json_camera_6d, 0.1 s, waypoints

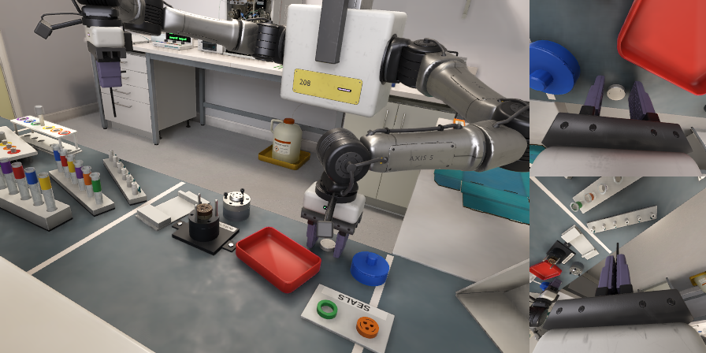R -314 -196 717, -6 89 46, -54 -41 73, 3. L 113 120 645, -7 89 46, -88 -27 40, 40. Base. Camera 414, 6 -89 -46
{"right": {"position": [-0.314, -0.196, 0.717], "rotation": [-0.840, 0.200, -0.505, -0.540, -0.414, 0.733], "gripper": 0.003}, "left": {"position": [0.113, 0.120, 0.645], "rotation": [-0.479, 0.372, -0.795, -0.875, -0.271, 0.401], "gripper": 0.040}, "base": [0.000, 0.000, 0.000]}

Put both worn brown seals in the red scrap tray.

{"right": {"position": [-0.314, -0.195, 0.716], "rotation": [-0.839, 0.200, -0.505, -0.540, -0.414, 0.733], "gripper": 0.000}, "left": {"position": [0.070, 0.068, 0.621], "rotation": [-0.485, 0.369, -0.793, -0.872, -0.274, 0.406], "gripper": 0.040}, "base": [0.000, -0.001, 0.000]}
